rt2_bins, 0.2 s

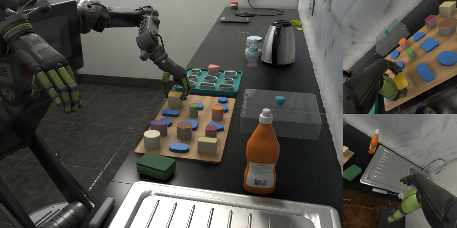R 452 -330 290, 0 0 -100, 100 0 0, 96, tips 15 -12 123, 21 106 124, 4 106 125, -13 107 122, -28 104 102. L 382 295 54, -1 0 -100, -96 -28 1, 43, tips 15 -18 124, 24 -76 125, 6 -76 125, -10 -40 63, -21 -39 57. Base. Camera 1033 -844 602, -46 78 -43, 87 50 -1

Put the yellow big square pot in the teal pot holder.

0 128 128 128 128 128 128 0 128 128 128 128 128 128 128 128 128 128 128 128 128 128 128 130 138 148 128 128 128 180 128 128 128 128 129 128 128 128 128 128 128 126 128 127 127 128 128 128
